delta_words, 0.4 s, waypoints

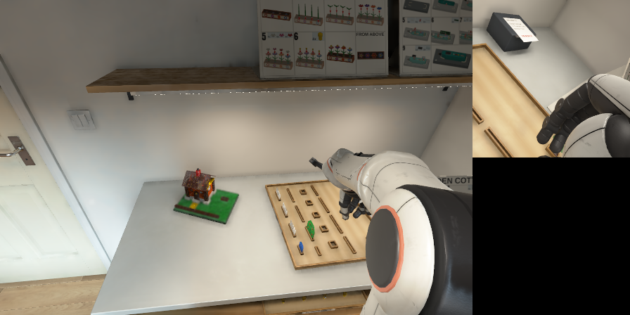R 394 571 529, 5 100 3, 90 -5 44, 14, tips 21 49 177, 34 84 178, 9 84 177, -14 57 94, -30 56 85. Base. Camera 705, 0 54 84, 100 0 0

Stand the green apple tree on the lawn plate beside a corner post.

R right 101 down 5 near 24 tipaway 1 cw 19 tipright 1 open 1i500500500m500500500r500500500l500499500 B500500500
